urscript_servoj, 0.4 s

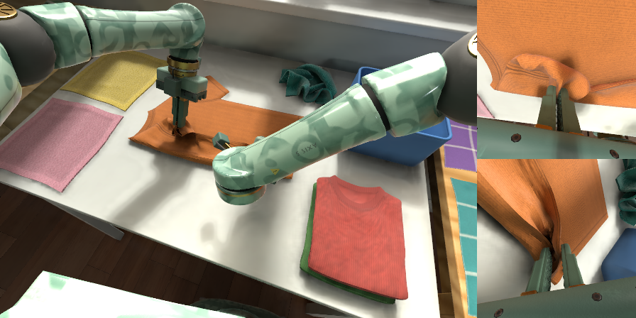R joints 107 -7 -125 104 -159 103 19, 485 0 36, 63 -22 -74, 71 -24 67, 15. L joints 100 25 -109 61 146 -118 58, 548 242 56, -43 12 -89, -26 -96 0, 4. Torso joints 222. Base. Head 12 57. Camera 187 14 501, 53 11 -84, 20 -98 0
servoj([1.8649, -0.1162, -2.1877, 1.8128, -2.7703, 1.8010, 0.3305]) # right
rq_move(221) # right
servoj([1.7480, 0.4387, -1.9041, 1.0579, 2.5542, -2.0633, 1.0165]) # left
rq_move(245) # left
set_torso([0.222])
set_base([0.000, 0.000, 0.0000])
set_head([0.2016, 1.0012])

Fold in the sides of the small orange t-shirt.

servoj([1.8586, -0.1174, -2.1984, 1.8298, -2.7811, 1.8083, 0.3488]) # right
rq_move(253) # right
servoj([1.7480, 0.4386, -1.9040, 1.0578, 2.5539, -2.0637, 1.0155]) # left
rq_move(255) # left
